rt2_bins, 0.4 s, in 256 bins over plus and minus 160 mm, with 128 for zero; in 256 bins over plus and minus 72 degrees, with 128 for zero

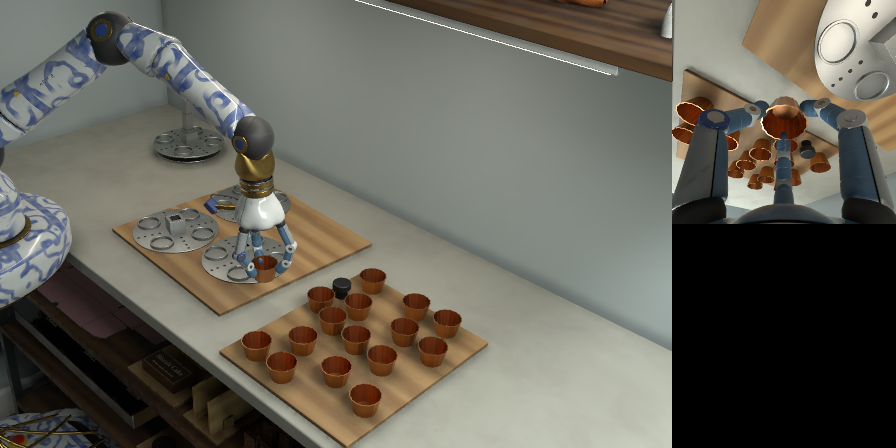R 373 -454 90, 1 -9 -100, 100 5 1, 42, tips 0 -28 146, 25 14 146, -26 15 146. Base. Camera -453 -1412 917, 63 59 -50, 70 -71 4

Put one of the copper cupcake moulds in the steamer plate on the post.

0 150 203 133 129 128 140 207 128 128 128 128 128 128 128 128 128 128 128 128
